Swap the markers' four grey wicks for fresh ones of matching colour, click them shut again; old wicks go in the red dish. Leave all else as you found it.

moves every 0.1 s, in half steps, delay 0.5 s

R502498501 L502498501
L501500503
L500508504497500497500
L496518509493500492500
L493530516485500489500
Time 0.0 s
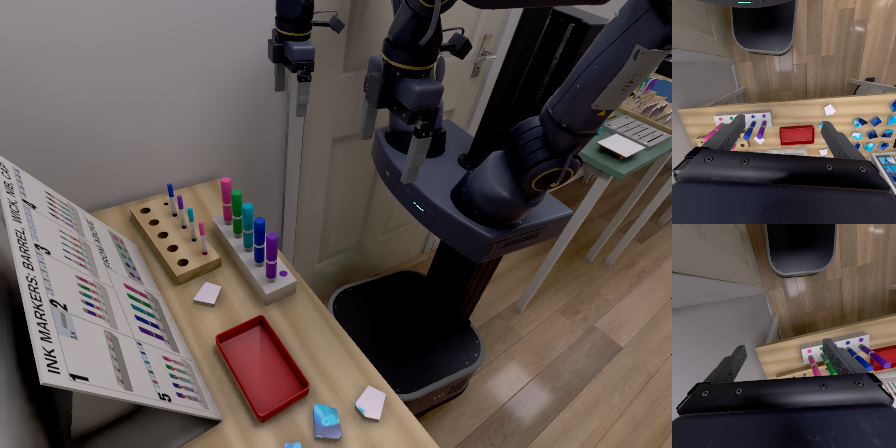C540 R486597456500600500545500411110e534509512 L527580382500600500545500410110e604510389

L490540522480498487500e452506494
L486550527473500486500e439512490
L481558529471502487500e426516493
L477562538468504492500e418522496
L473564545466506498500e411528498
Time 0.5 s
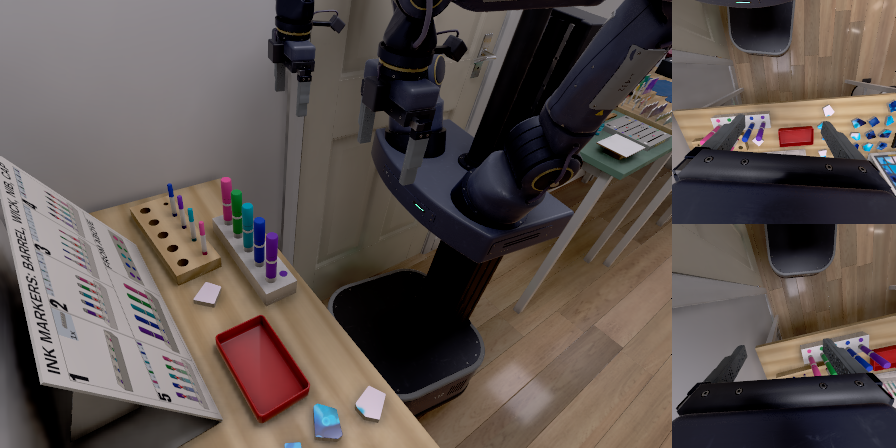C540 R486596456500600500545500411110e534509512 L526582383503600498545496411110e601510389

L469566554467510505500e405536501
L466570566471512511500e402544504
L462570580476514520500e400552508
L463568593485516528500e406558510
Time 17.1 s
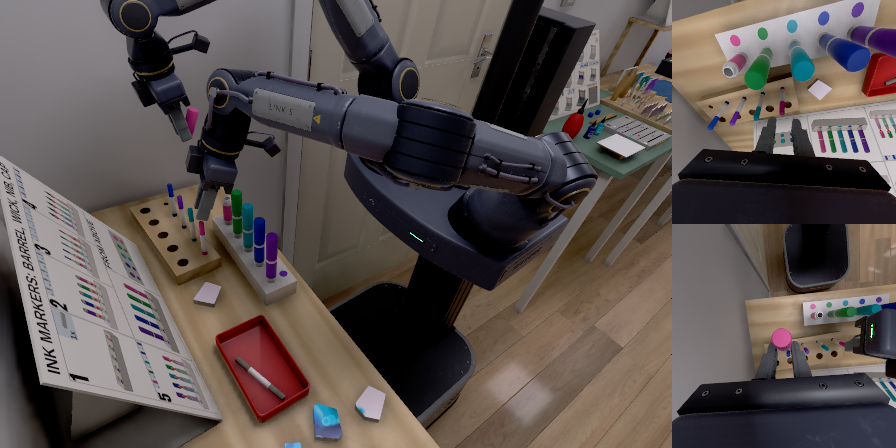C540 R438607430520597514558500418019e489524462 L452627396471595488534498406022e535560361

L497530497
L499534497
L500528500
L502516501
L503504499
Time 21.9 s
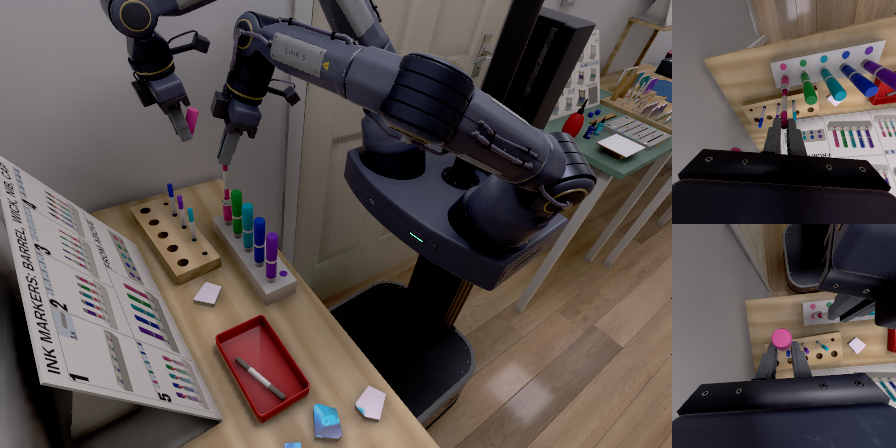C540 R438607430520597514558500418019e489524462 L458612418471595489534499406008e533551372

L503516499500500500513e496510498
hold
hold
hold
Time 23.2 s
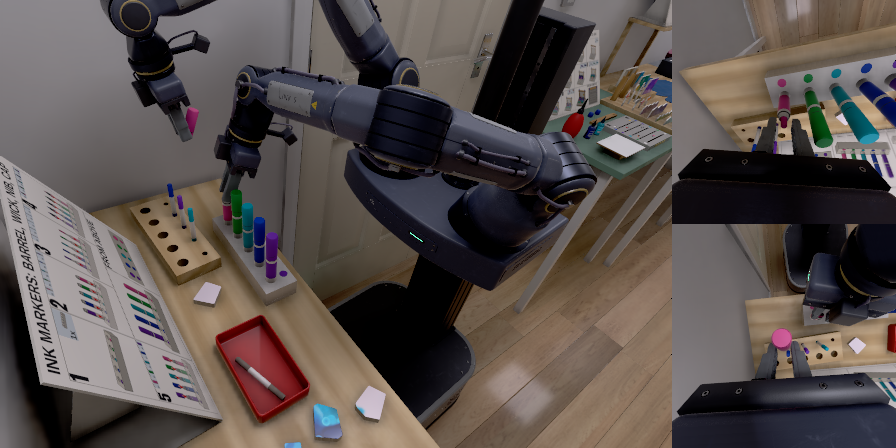C540 R438607430520597514558500418019e489524462 L458633418471595489534499406021e530561371

R547526473513500482500 L570530450476480548500e499486522
R527532484507500490500 L560530454480478544500
R511530494 L543522467487480534500
R504518500 L524512485494488519500
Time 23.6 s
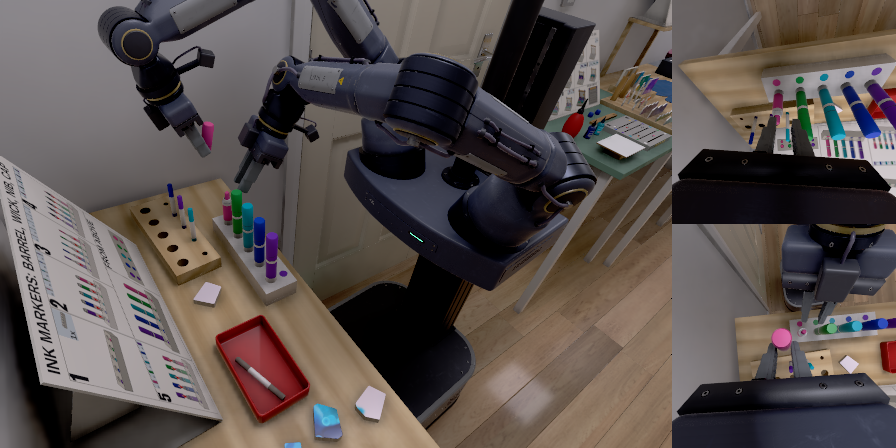C540 R450611423534591525558501418019e487528455 L468627418455586476541497409021e534551371

hold
R502500501 L503500499
L503500499
R502498501
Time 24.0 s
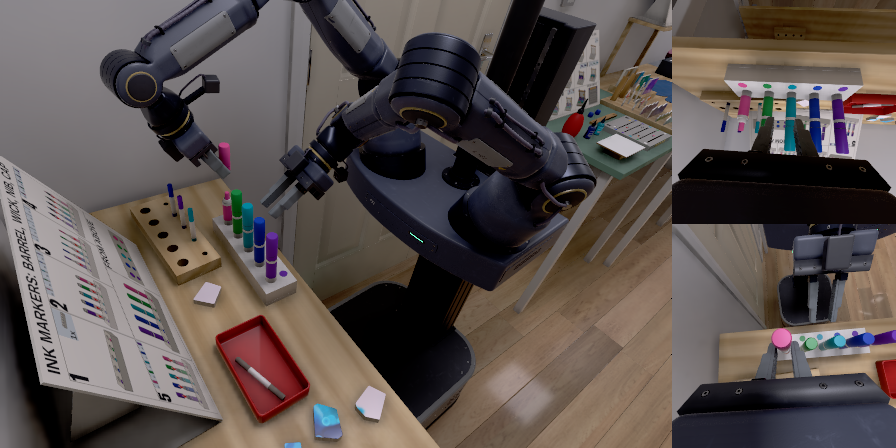C540 R458618418545584532558500418019e485534447 L482633409435562456555499416028e535547375

hold
hold
R502518501
R499540502
R499550502
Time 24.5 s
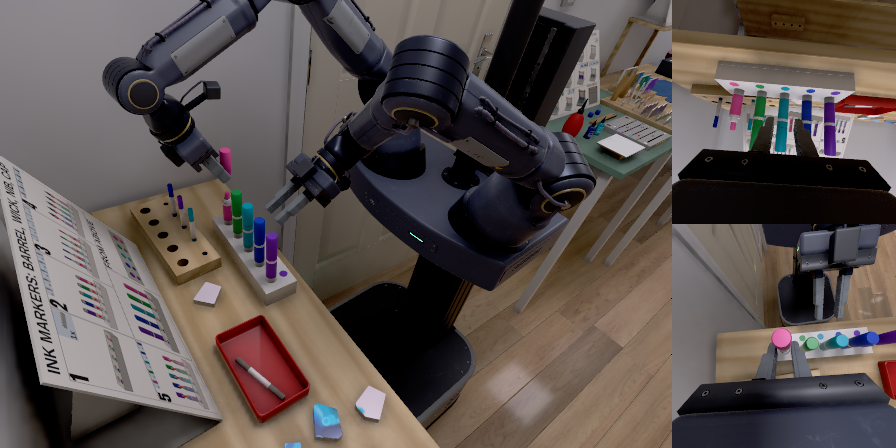C540 R459620418544584532558500418019e484535446 L484634407433557453558500418028e533549378

R502550501
R504540502
R504530502
R502522501
R503516499
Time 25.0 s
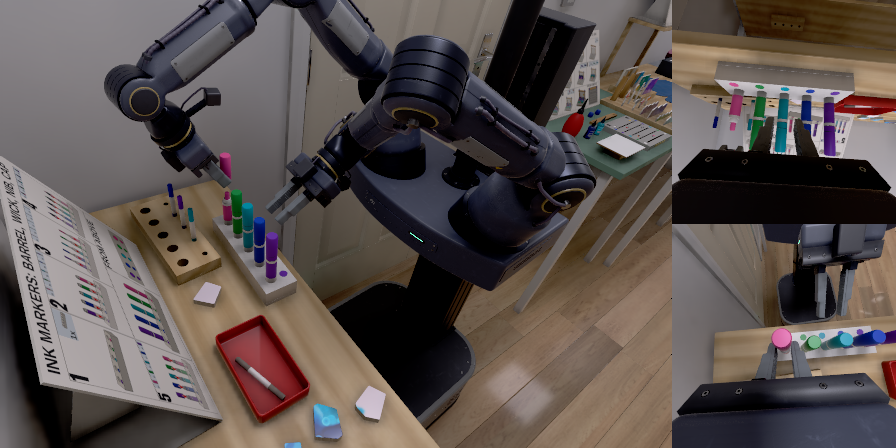C540 R458624418545584532558500418019e483537445 L484634407433558453558500418028e533549378

R503508499
hold
R502498501
hold
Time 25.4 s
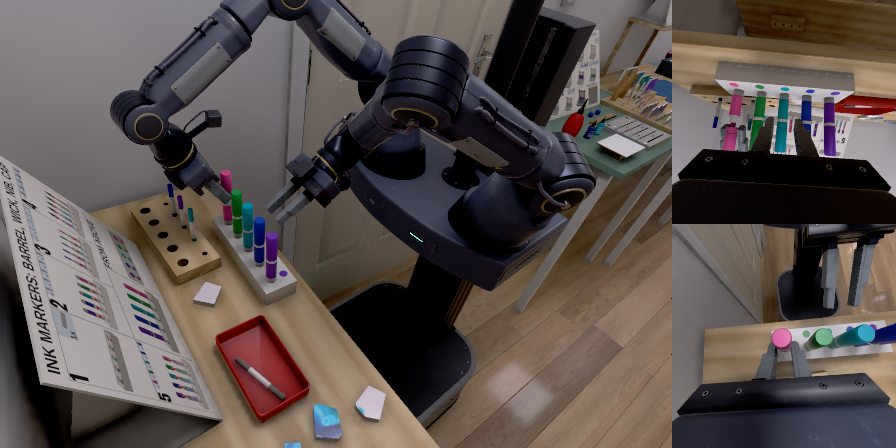C540 R458633418545584532558500418019e481541443 L484634407433558453558500418028e533549378

hold
R502502501
R502508501
R503510499
R503508499
R502508501
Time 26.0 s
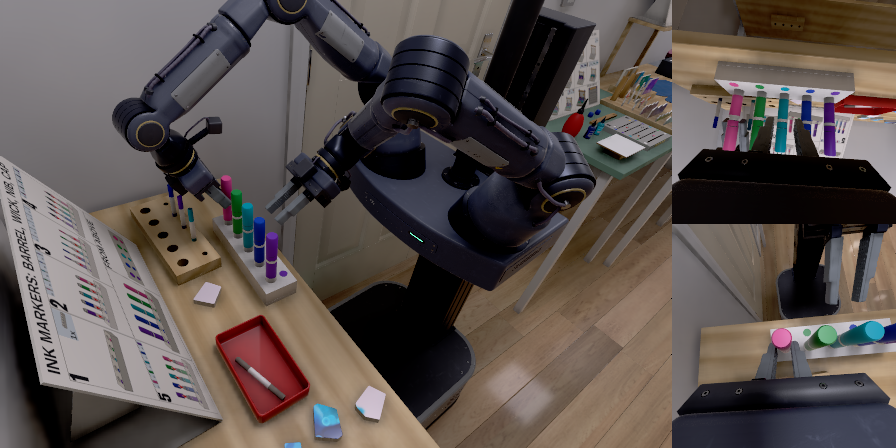C540 R458636418544584532558500418019e480542443 L484634407433558453558500418028e533549378

hold
R502504501
R502500501499500502515
R504498502499500502509
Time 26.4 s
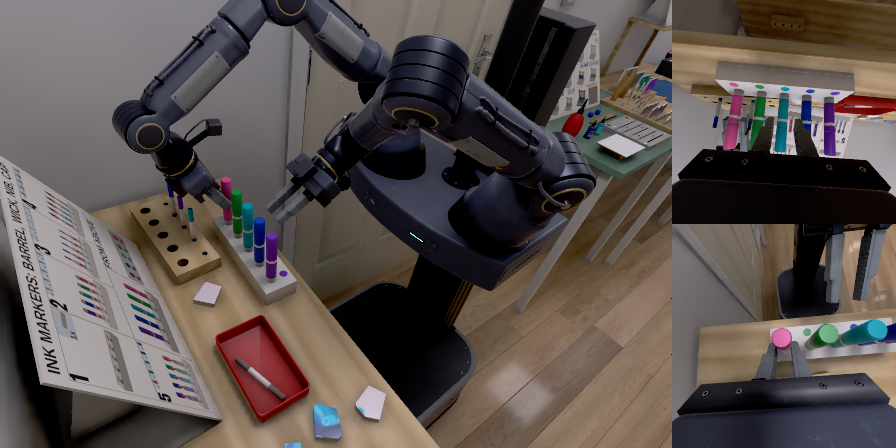C540 R458637418545584532558500418019e480543442 L484634407433558453558500418028e533549378

hold
R502498501
hold
hold
hold
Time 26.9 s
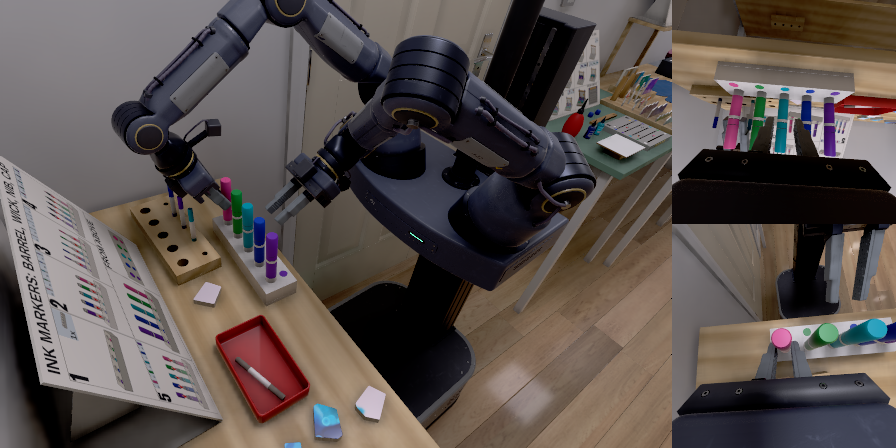C540 R458637418545583532558500418019e480543442 L484634407433558453558500418028e533549378

hold
R503492499
R503466499
R503434499
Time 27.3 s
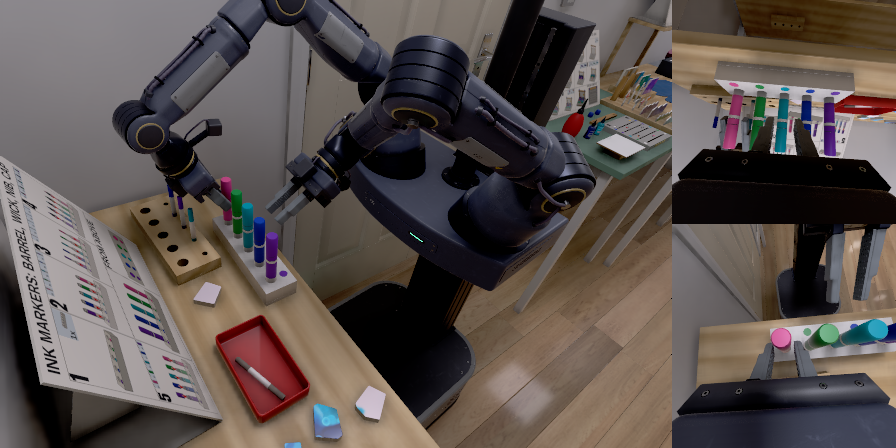C540 R458637418545584531558500418028e480542443 L484634407433558453558500418028e533549378

R505414498
R511414490
R527438464
R545472439
R555490426
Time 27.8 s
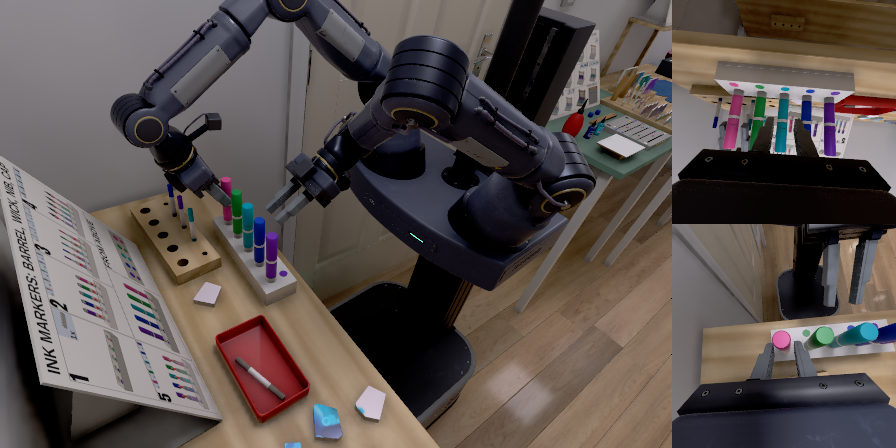C540 R458632418545584531558500418028e481541443 L483634407433558453558500418028e533549378

R553498430
R540512450
R523520473
R511514490
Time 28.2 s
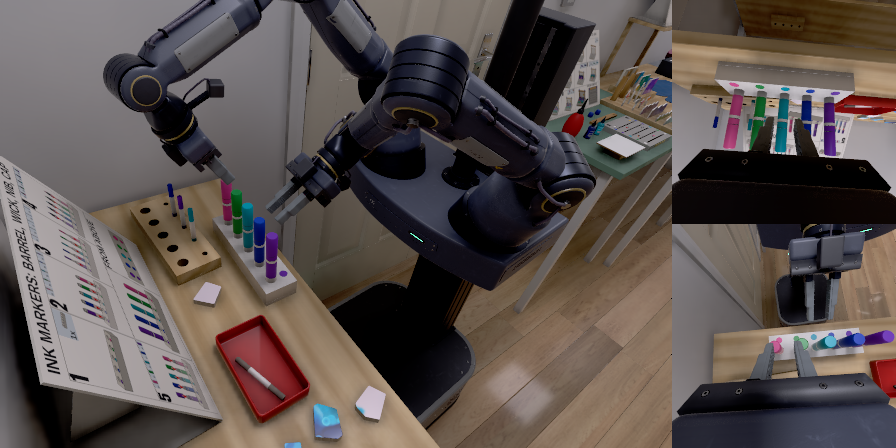C540 R462617413544584531558500418028e486534445 L484634408433558453558500418028e533549378

hold
R503500499
hold
hold
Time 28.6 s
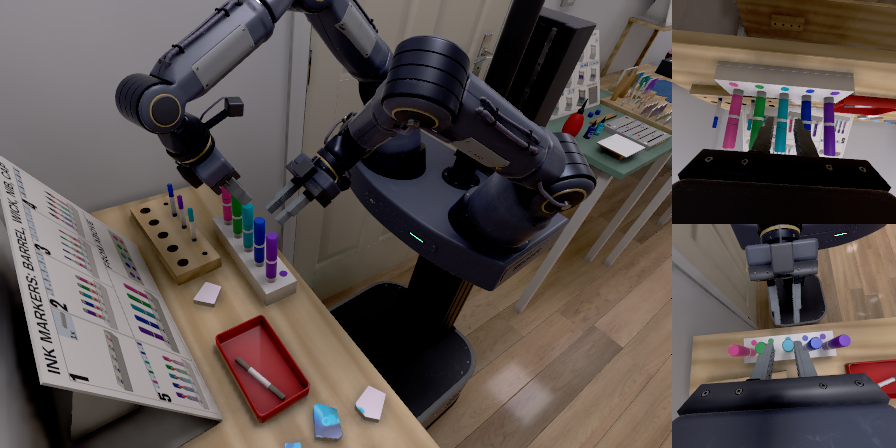C540 R471618400544584532558500418028e489536438 L484634407433558453558500418028e533549378

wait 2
R502524501 L482514487
R502552501 L461530474
R502564501 L457536470498498499500
R502560501 L463532475
R502550501 L467528476
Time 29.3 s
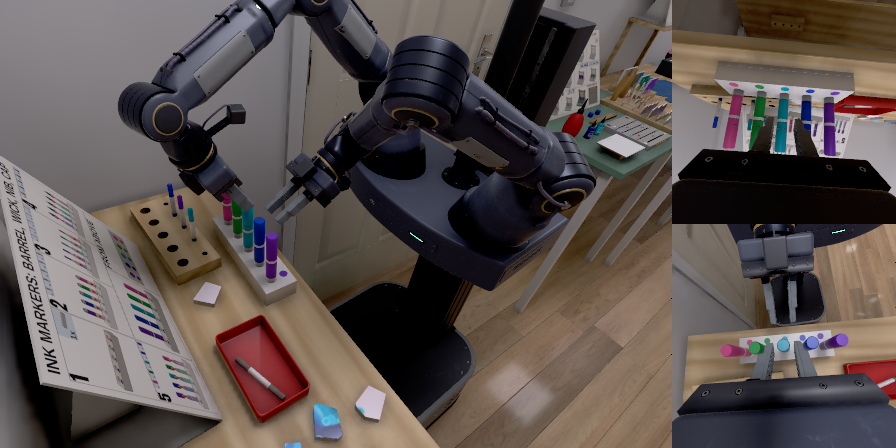C540 R472620399545584532558500418028e489537437 L484634407433558453558500418028e533549378

R503534499 L473524477
R503516499 L484514486
hold
hold
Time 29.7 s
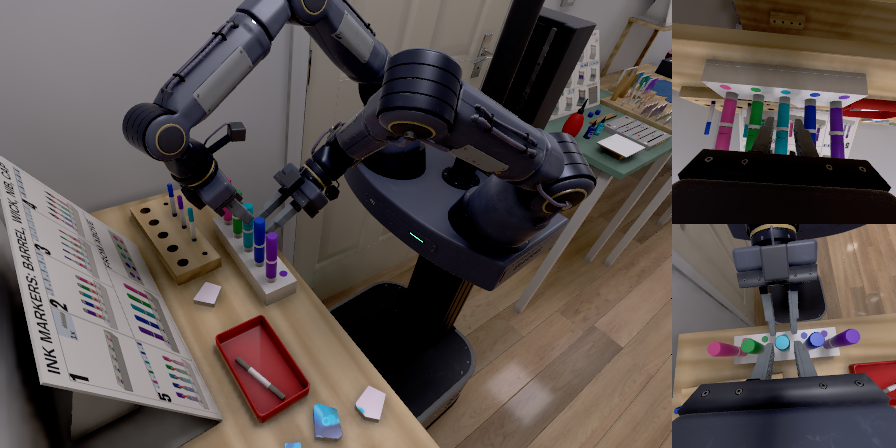C540 R472629399545584532558500418028e487540435 L477639403434558452558500419028e531553376

R502498501500498500472 L502498501499500502472
hold
hold
hold
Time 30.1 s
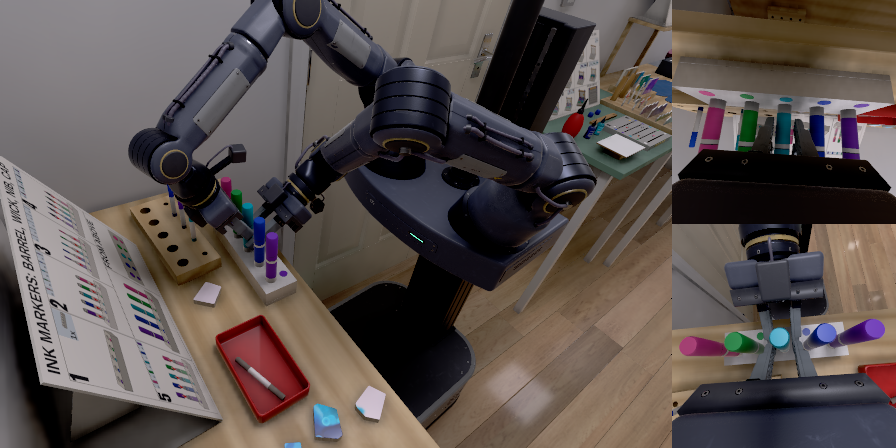C540 R472637399545584532558500418028e486544433 L471645398434558452559499419028e530557374

hold
hold
hold
hold
